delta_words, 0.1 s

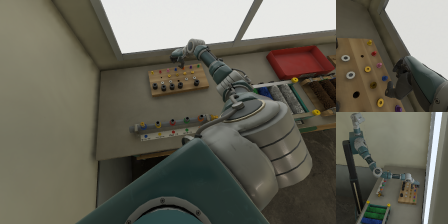R 56 677 638, 1 100 1, -73 0 68, 18, tips 17 23 107, 17 70 108, 6 43 74, -10 40 66, -21 39 59. Base. Head -34 66. Camera 755, 0 91 40, 100 0 0

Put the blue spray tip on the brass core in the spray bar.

R right 1 down 14 away 2 tipaway 0t500500500m500500500r500500500l500500500 B500500500
